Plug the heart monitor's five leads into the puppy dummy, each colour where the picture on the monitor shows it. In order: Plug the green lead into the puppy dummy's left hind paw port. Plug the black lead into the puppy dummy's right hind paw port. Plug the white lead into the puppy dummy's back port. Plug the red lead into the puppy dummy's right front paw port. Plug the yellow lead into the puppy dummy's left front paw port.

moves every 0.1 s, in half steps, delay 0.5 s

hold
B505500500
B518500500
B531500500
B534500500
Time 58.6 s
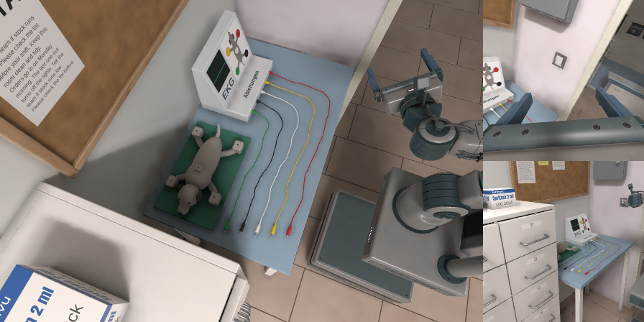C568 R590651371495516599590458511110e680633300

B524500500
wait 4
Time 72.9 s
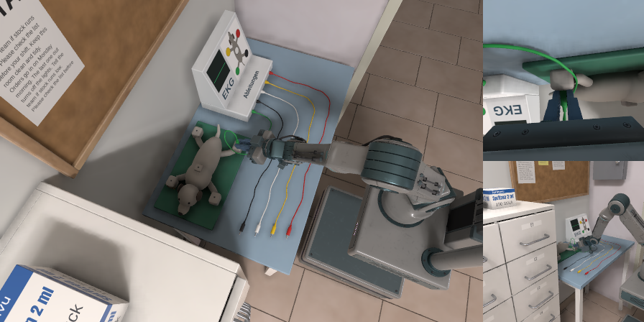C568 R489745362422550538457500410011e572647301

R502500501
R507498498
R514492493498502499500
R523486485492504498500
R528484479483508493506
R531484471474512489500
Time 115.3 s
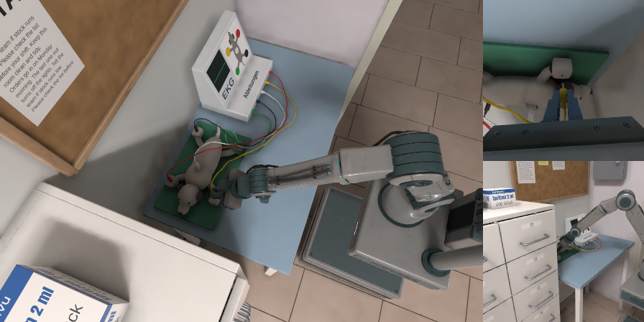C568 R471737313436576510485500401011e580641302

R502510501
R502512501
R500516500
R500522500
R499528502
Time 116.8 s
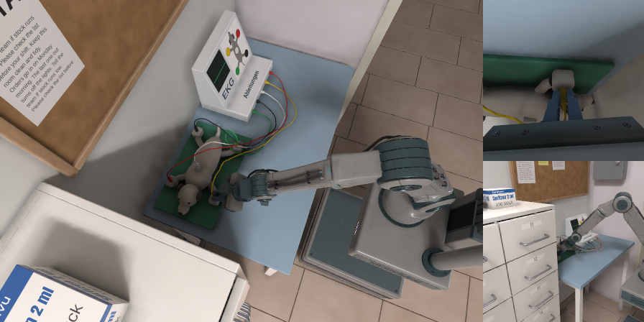C568 R471744313434574510486500401011e576644301

hold
hold
hold
R500496500500500500517
hold
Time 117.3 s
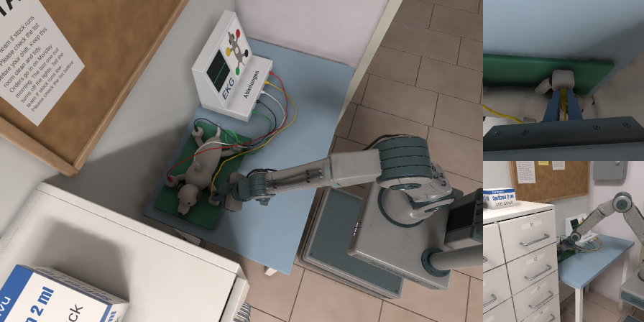C568 R471744313436576510486500401011e576644301

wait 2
R504498501
R513490499
R525476498
R539460494
R552442493501500498500
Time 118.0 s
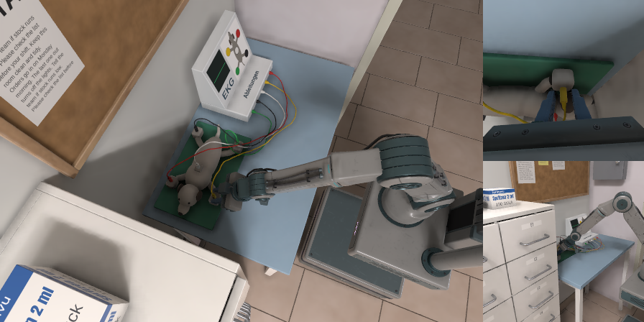C568 R471744313436576510486500401028e576644302

R563430490499500496500
R569424489499500496527
R573420489499500496500
R572422488499500496540
R565428490499502496528
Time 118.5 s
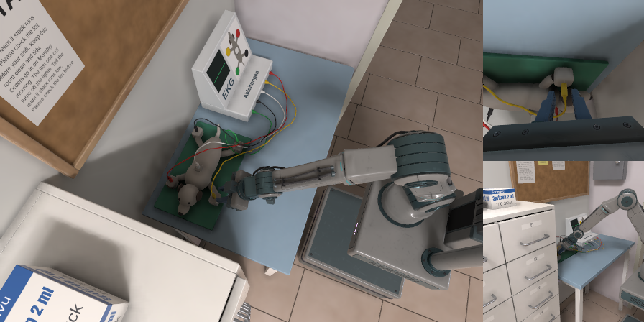C568 R477738312436576509486500401028e582640301

R552440493499502496540
R539452494499500496500
R528466497
R517476498501500498500
R509486498
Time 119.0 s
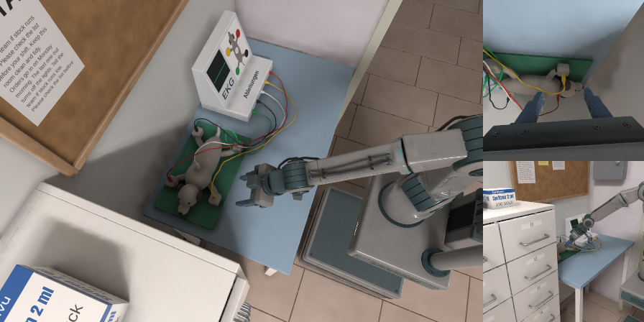C568 R495718309438578509486500401082e605629303

hold
hold
hold
hold
hold
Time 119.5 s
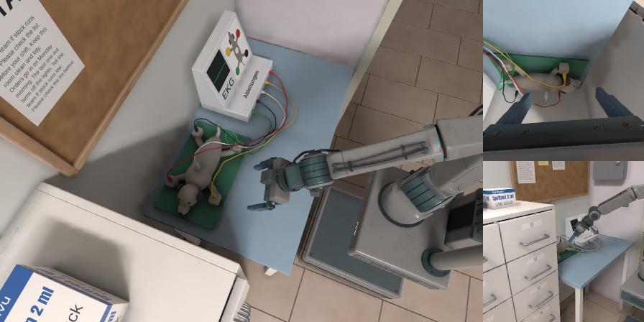C568 R503708308440580509485500401110e618626308

hold
hold
hold
hold
hold
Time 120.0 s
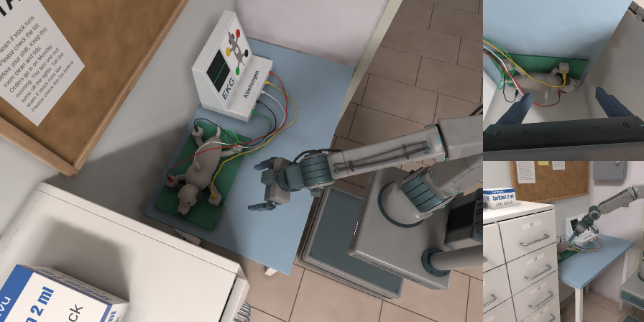C568 R503707308440580509485500401110e619626309

hold
hold
hold
hold
hold
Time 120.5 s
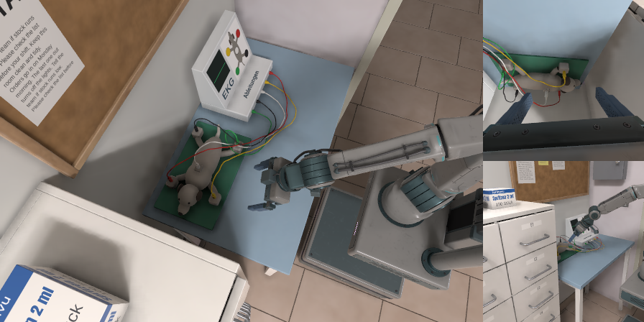C568 R503707308440580509485500401110e619626309

done
